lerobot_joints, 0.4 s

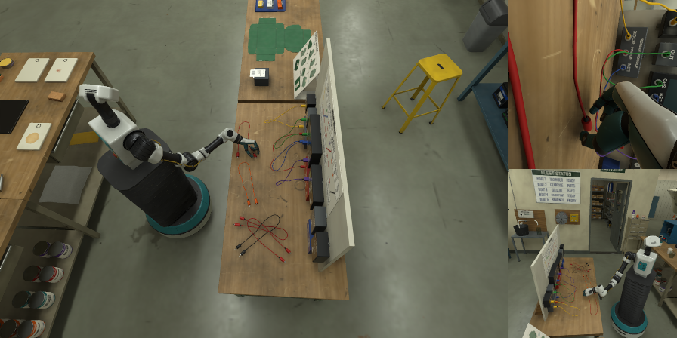R joints 27 9 67 -47 -66 10, 537 -459 16, -25 -73 -64, 95 -32 0, 19, tips 15 23 124, 15 71 125, 6 43 74, -10 40 66, -22 39 59. Torso joints 324. Base. Camera -99 -1139 1562, 31 35 -88, 68 -74 -5
{"j1.pos": 26.6, "j2.pos": 9.0, "j3.pos": 67.3, "j4.pos": -47.1, "j5.pos": -65.8, "j6.pos": 9.7, "grip.pos": 20, "thumb_x.pos": 15.3, "thumb_y.pos": 23.0, "thumb_z.pos": 124.2, "index_x.pos": 14.9, "index_y.pos": 71.2, "index_z.pos": 124.9, "middle_x.pos": 6.4, "middle_y.pos": 43.3, "middle_z.pos": 74.1, "ring_x.pos": -9.8, "ring_y.pos": 40.0, "ring_z.pos": 65.9, "little_x.pos": -21.6, "little_y.pos": 38.8, "little_z.pos": 59.5, "t1.pos": 324.5, "forward.pos": 0.0, "left.pos": 0.0, "turn_left.pos": 0.0}

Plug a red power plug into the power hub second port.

{"j1.pos": 26.6, "j2.pos": 9.0, "j3.pos": 66.8, "j4.pos": -47.3, "j5.pos": -65.5, "j6.pos": 10.1, "grip.pos": 16, "thumb_x.pos": 15.2, "thumb_y.pos": 27.1, "thumb_z.pos": 124.2, "index_x.pos": 14.9, "index_y.pos": 67.2, "index_z.pos": 124.9, "middle_x.pos": 6.3, "middle_y.pos": 43.7, "middle_z.pos": 74.2, "ring_x.pos": -9.8, "ring_y.pos": 40.1, "ring_z.pos": 66.0, "little_x.pos": -21.1, "little_y.pos": 39.6, "little_z.pos": 59.0, "t1.pos": 324.5, "forward.pos": 0.0, "left.pos": 0.0, "turn_left.pos": 0.0}
